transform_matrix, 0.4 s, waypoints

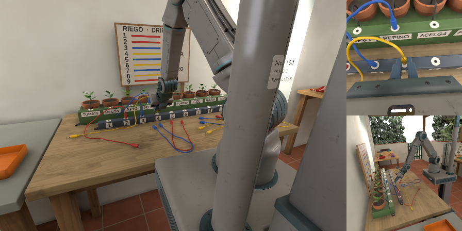R 613 101 71, 70 5 -71, 8 -100 1, 12. Base. Camera -228 299 367, 88 -30 -36, -32 -95 1
matrix: 0.708 0.078 0.701 0.613 0.059 -0.997 0.051 0.101 0.703 0.005 -0.711 0.071; gripper: 0.012
base: 0.000 0.000 0.000

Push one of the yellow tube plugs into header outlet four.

matrix: 0.708 0.083 0.701 0.612 0.062 -0.997 0.055 0.101 0.703 0.005 -0.711 0.062; gripper: 0.000
